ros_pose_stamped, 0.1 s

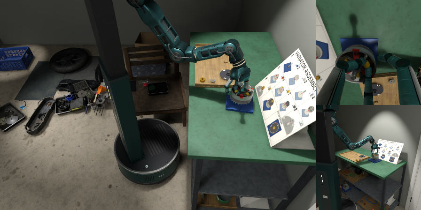R 409 -399 104, 0 0 -100, -37 93 0, 28, tips 0 -15 152, 30 18 153, -15 8 152. Base. Camera -290 -1075 964, 25 65 -72, 91 -42 -6
pose: {position: {x: 0.4087, y: -0.3994, z: 0.1040}, orientation: {x: 0.190, y: -0.982, z: 0.000, w: 0.001}}
gripper: {position: 0.0281}
thumb: {thumb_x: 0.0000, thumb_y: -0.0153, thumb_z: 0.1524}
index: {index_x: 0.0304, index_y: 0.0175, index_z: 0.1525}
middle: {middle_x: -0.0145, middle_y: 0.0084, middle_z: 0.1522}
base: {forward: 0.0000, left: 0.0000, turn_left: 0.000}

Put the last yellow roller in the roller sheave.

pose: {position: {x: 0.4086, y: -0.3993, z: 0.1043}, orientation: {x: 0.190, y: -0.982, z: 0.000, w: 0.001}}
gripper: {position: 0.0333}
thumb: {thumb_x: 0.0000, thumb_y: -0.0213, thumb_z: 0.1494}
index: {index_x: 0.0305, index_y: 0.0176, index_z: 0.1525}
middle: {middle_x: -0.0165, middle_y: 0.0094, middle_z: 0.1522}
